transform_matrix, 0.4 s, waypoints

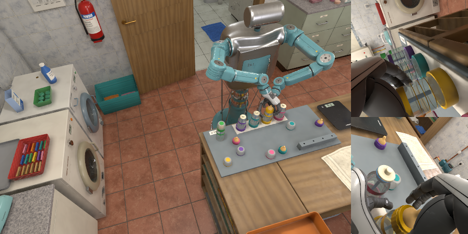R 462 -54 991, 0 -1 -100, 86 51 -1, 65, tips 15 7 124, 21 86 126, 4 86 125. L 466 -57 940, 87 -16 -47, 18 98 0, 63, tips 15 -7 124, 21 -86 125, 4 -85 125. Base. Camera 1231 -758 2063, -64 9 -76, 24 97 -9
right matrix: -0.513 0.858 -0.003 0.462 0.858 0.513 -0.006 -0.054 -0.003 -0.006 -1.000 0.991; gripper: 0.065; thumb: 0.015 0.007 0.124; index: 0.021 0.086 0.126; middle: 0.004 0.086 0.125
left matrix: -0.459 0.178 0.870 0.466 0.082 0.984 -0.158 -0.057 -0.885 -0.002 -0.466 0.940; gripper: 0.063; thumb: 0.015 -0.007 0.124; index: 0.021 -0.086 0.125; middle: 0.004 -0.085 0.125
base: 0.000 0.000 0.000

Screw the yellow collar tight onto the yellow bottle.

right matrix: -0.509 0.861 -0.006 0.463 0.861 0.509 -0.004 -0.055 -0.001 -0.007 -1.000 0.991; gripper: 0.061; thumb: 0.015 0.013 0.124; index: 0.021 0.084 0.126; middle: 0.004 0.084 0.125
left matrix: -0.459 0.178 0.870 0.463 0.081 0.984 -0.158 -0.057 -0.885 -0.002 -0.466 0.937; gripper: 0.060; thumb: 0.015 -0.010 0.124; index: 0.021 -0.083 0.125; middle: 0.004 -0.084 0.125
